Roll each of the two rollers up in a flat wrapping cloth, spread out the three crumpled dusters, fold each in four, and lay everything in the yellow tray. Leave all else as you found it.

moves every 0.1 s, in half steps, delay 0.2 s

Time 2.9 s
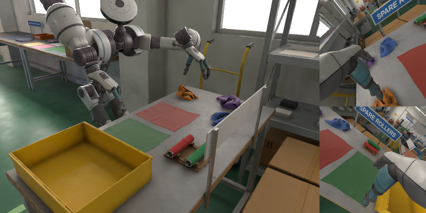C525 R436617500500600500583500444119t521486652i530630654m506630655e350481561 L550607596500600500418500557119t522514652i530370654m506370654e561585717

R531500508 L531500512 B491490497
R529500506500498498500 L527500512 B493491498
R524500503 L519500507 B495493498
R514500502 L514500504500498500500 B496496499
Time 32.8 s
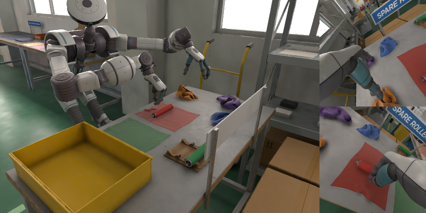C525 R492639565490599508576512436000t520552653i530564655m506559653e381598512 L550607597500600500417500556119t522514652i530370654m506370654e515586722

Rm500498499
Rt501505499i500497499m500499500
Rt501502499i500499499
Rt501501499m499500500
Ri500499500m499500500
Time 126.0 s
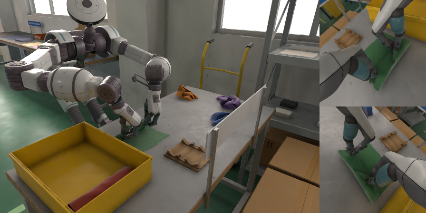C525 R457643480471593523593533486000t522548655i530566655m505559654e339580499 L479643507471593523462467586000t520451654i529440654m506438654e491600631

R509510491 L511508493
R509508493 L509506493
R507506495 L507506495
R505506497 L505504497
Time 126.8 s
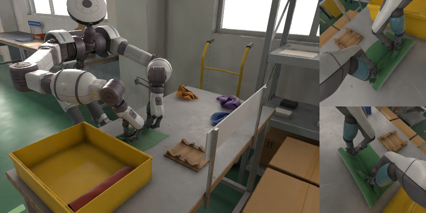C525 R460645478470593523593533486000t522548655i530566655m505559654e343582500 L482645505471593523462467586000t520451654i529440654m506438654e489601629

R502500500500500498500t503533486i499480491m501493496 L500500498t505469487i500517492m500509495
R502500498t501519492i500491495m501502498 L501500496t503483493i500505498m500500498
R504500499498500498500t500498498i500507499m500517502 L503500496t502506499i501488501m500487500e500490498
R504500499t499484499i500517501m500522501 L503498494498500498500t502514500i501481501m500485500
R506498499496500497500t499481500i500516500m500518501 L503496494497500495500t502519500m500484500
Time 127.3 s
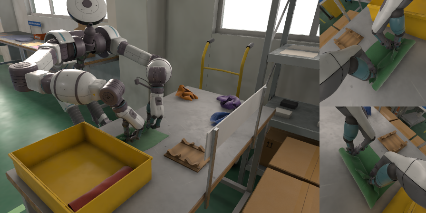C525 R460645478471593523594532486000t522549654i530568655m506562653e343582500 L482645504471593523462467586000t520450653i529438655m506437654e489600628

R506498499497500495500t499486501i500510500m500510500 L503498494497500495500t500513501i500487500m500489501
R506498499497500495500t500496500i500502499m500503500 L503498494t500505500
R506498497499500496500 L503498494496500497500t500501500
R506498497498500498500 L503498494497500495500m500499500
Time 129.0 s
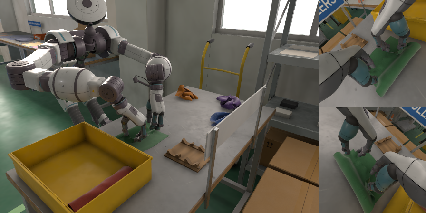C525 R464642477479596517596524482030t521533653i530583654m505583655e341580499 L485641502479597516458477588030t522467653i529417655m506417655e491598630

R491476519488516486500 L534462563491496489500
R489482523488518486500 L537468572493496489500e548490577
R488484527488518486500 L536472574493496489500e545490581
R488486529490518486500 L536472574493496491500e540492576
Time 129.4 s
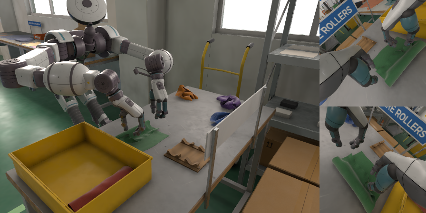C525 R463636479490599509595512471030t521533653i530583654m505583655e332578499 L491631513489599508452488587030t522467653i529417655m506417655e499596642

R488488529489518488500 L537472572493496491500e536494578
R486490528489518488500 L539472572495496493500e532492575
R486490528490518486500 L539472572495498493500e528494575
R483492532490518486500 L538476574497500495500e526494576
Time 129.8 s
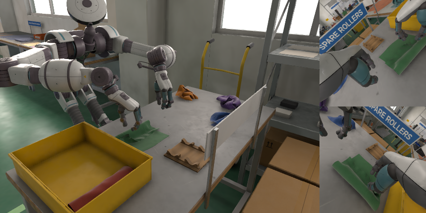C525 R461633484500600502591501458030t521533653i530583654m505583655e322577499 L499625528497600502449496586030t522467653i529417655m506417655e507594659

R483494538488516486500 L536478574499504496500e522494576
R480500544488516486500 L538482574500506498500e520494577
R479504548490516484500 L541484572500508500500e516494575
R480506546492514487500 L538488564502508502500e513496568
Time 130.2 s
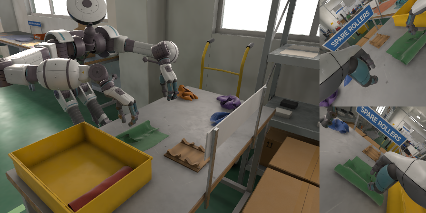C525 R457631491511599493584487448030t521533653i530583654m505583655e314577500 L507620543501600499450501586030t521467653i529417655m506417655e513593675

R483504538491510489500 L529488554502506502500e509494556
R486504526493508493500 L521492539502504500500
R491504519497506495500 L515494526
R497502510
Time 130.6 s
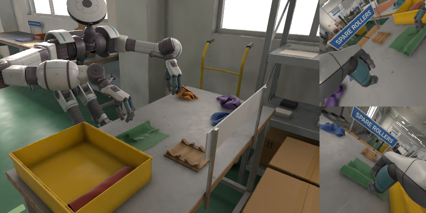C525 R454632499519597486578477442030t521533653i530583654m505583655e308580501 L513618555500600500454500589030t521467653i529417655m506417655e515592690

L504500503
R500500500500500500500 L500500500
L500500500500502500500
R500500500
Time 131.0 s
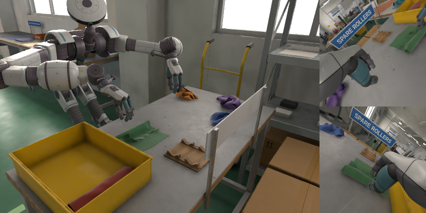C525 R453632501520597484576474440030t521533653i530583654m505583655e307581501 L515617559500600500455500589030t521467653i529417655m506417655e516591693

hold
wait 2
Rt505502501i500506501m500501500
Rt535518497i501529501m500515504
Rt558541482i504559491m500555503
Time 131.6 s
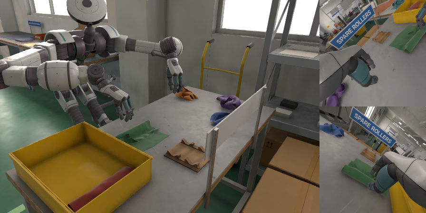C525 R453632501520597484576474440030t521533653i530583654m505583655e307581501 L515617559500600500455500590030t521467653i529417655m506417655e516592693

Rt556562461i506575472m500577491
Rt523569448i506557469m501581468
Rt493556455i504531476
Rt485532473i502513487
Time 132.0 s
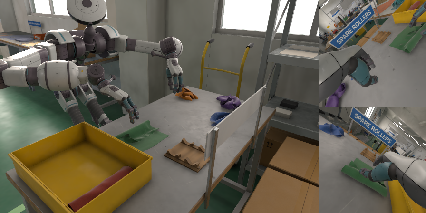C525 R453632501520597484576474440049t582571636i534644646m505638658e307581501 L515617559500600500455500589030t521467653i529417655m506417655e516592693

Rt492511491i501506494m500508492
Rt493504499
R502506500500502498500t495501502
R504516501499506494500t496501501
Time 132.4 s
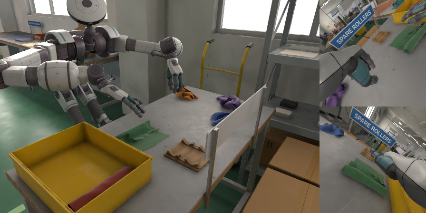C525 R453632501520597484576474440035t578626591i537676621m506687629e307581501 L515617559500600500455500589030t521467653i529417655m506417655e516592693

R506530501499510490500
R508542499498512488500t500501499
R510550499498516484500
R512556500498518482500e514534500
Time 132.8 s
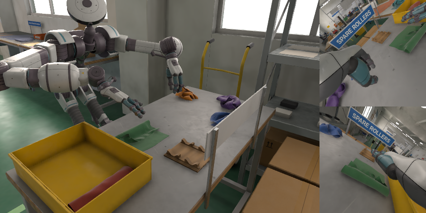C525 R454635501524596483572471437035t572628592i538677619m506690626e308583501 L515617559500600500455500589030t521467653i529417655m506417655e516592693

R512560500497520481500e518534498
R512558498497520481500t501500500e522542501
R512560502497518481500e522548503
R510558499498516482500t499500500
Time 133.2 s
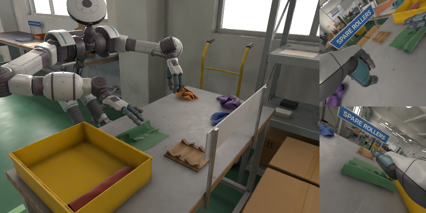C525 R456646501533592479560462429035t573628592i538677619m506690626e311590502 L515617559500600500455500589030t521467653i529417655m506417655e516592693

R508556501498512486500t496501500
R506548501497508492500
R504538501499504496500t498501500
R502528500t497502500
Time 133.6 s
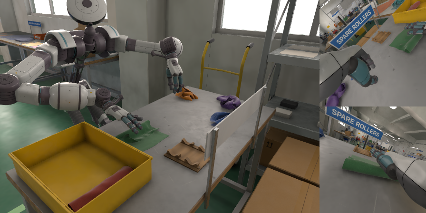C525 R459658501542587474546455423036t575627591i538677619m506690626e315599502 L515617559500600500455500589030t521467653i529417655m506417655e516592693

R500516500t498501500
Rt499500500
hold
hold
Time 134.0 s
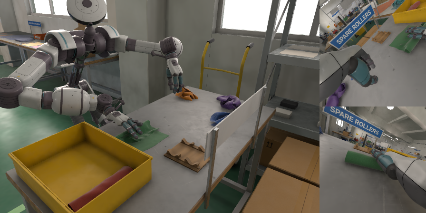C525 R460664501543586473544454423035t572628591i538677619m506690626e316603503 L515617559500600500455500589030t521467653i529417655m506417655e516592693

R500504500t501500500
R500508500e506496499
R500512500
R500510498
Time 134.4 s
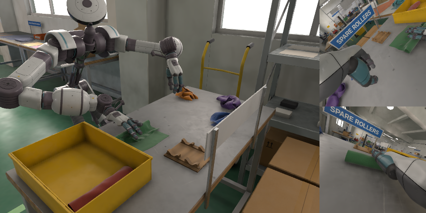C525 R459664501543586473544454423035t572628591i538677619m506690626e316604503 L515617559500600500455500589030t521467653i529417655m506417655e516592693

R500508500
hold
Rt499499502
hold
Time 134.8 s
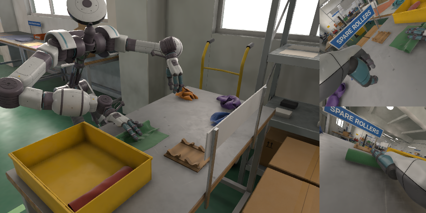C525 R460665501543586473543454423035t574628590i538677619m506690626e317603503 L515617559500600500455500589030t521467653i529417655m506417655e516592693

R498506500t498499502
R495506503
R491506507
R486508512t499499502
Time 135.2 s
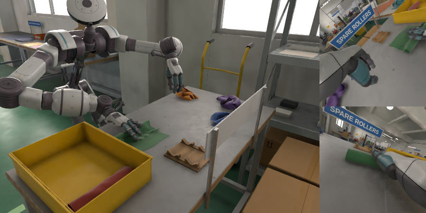C525 R459665501543586473543454423035t572628591i538677619m506690626e316603503 L515617559500600500455500589030t521467653i529417655m506417655e516592693

R482508516
R479508519
R477506521t500499502
R477506521
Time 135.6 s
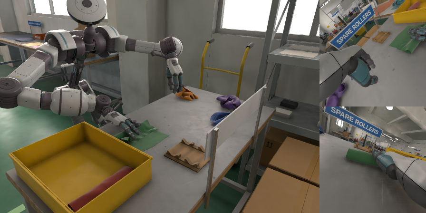C525 R456666504544586473543453423035t572628591i538677619m506690626e314604503 L515617559500600500455500589030t521467653i529417655m506417655e516592693

R475506521
R475506521e488496502
R475506521m500499501e490494503
R477506521e488496502
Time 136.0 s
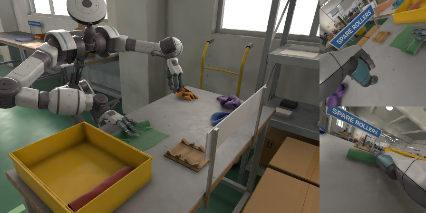C525 R451666508543586472543453423036t572628592i538677619m506690625e311604504 L515617559500600500455500589030t521467653i529417655m506417655e516592693

R477506521e486498502
R475504521m500498503
R475504521t500501500m499497504
R479504519t500501499
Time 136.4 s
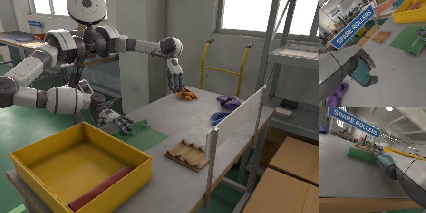C525 R446666512543586472543453423037t572627593i538677619m507692623e308603504 L515617559500600500455500589030t521467653i529417655m506417655e516592693

R482504516m498495506
R486506510m498495506
R491506509m498495506
Rm498494506
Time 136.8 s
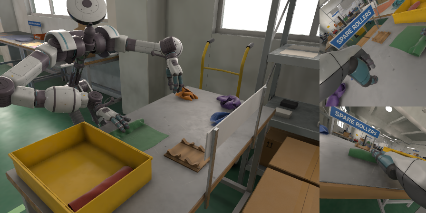C525 R442665515543586471543453423036t572628592i538677619m507692623e305603505 L515617559500600500455500589030t521467653i529417655m506417655e516592693

hold
Rm498494506
Rm498494506
Rm498495506
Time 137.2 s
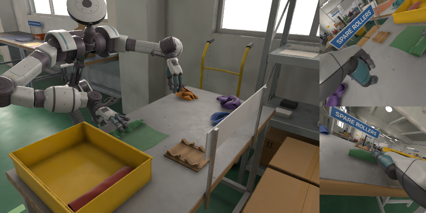C525 R441665516543585471543452424035t572628592i538677619m507690625e304603505 L515617559500600500455500589030t521467653i529417655m506417655e516592693

R503508496
R509508491
R516508484m498494507
R521508481
R523508477m498495506e519498497
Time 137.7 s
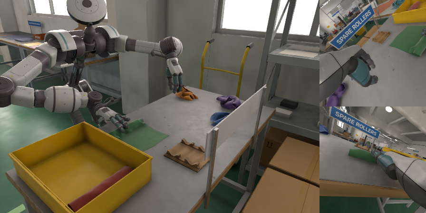C525 R442665515543585471543452424035t572628592i538677619m507690625e305603505 L515617559500600500455500589030t521467653i529417655m506417655e516592693

R525508477e521496495
R527508478e523498495
R527508478
R528508476
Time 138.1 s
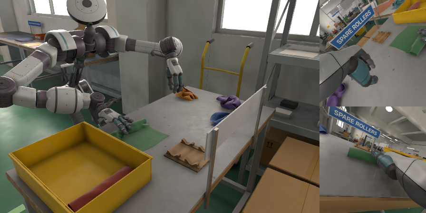C525 R447665511543586471543452423035t572628592i538677619m506689627e308603504 L515617559500600500455500589030t521467653i529417655m506417655e516592693

R528508476m500497503
R527506478m500498503
R527504478m501499502
R528506476m501499501
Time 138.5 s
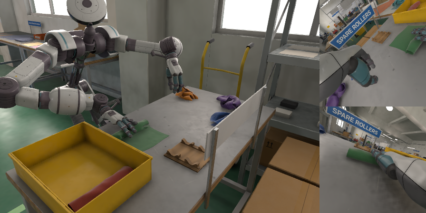C525 R453666506543586472543453423034t572628592i538677619m505687628e312603504 L515617559501600500455500589030t521467653i529417655m506417655e516592693

R530506476e525498497
R528506476e525498497
R528506476m501501499e525500497
R528506476m501502497e523502497
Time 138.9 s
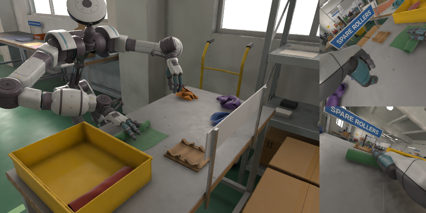C525 R459665502543586472543453423033t572629591i538677619m506687629e316604503 L515617559500600500455500589030t521467653i529417655m506417655e516592693

R528506476m500503497e525502497
R528506476t500499502m500502498e525500497
R528506476
R528504476
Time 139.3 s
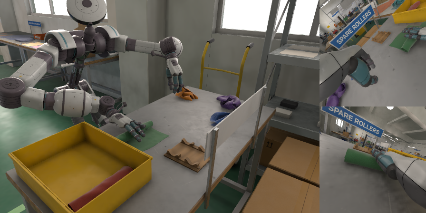C525 R464665497543586473543454423034t572629591i538677619m506689627e320603503 L515617559501600500455500589030t521467653i529417655m506417655e516592693

R528504476
R527504478
R527504478t500499501
R528504476
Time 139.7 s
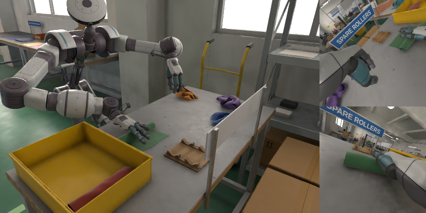C525 R470665492543586473543454422035t573628592i538677619m506690626e324604502 L515617559500600500455500589030t521467653i529417655m506417655e516592693

R530504476t499500500e531496498
R525504479e526498500
R521506483e520502501
R516506488
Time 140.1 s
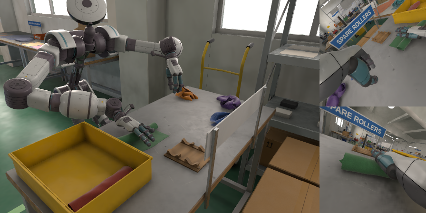C525 R476664487543586473543454422036t572627593i538677619m506690626e329603502 L515617559501600500455500589030t521467653i529417655m506417655e516592693

R511506491t499501500
R507506495
Rt500500499
Rt501500499
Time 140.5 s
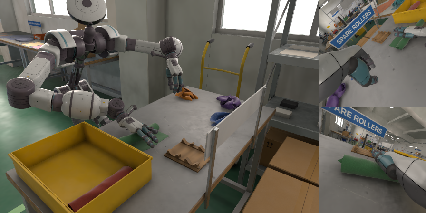C525 R479664484543586473544454422035t572628592i538677619m506690626e332603502 L515617559500600500455500589030t521467653i529417655m506417655e516591693

Rt501500500
hold
hold
Rt501500500
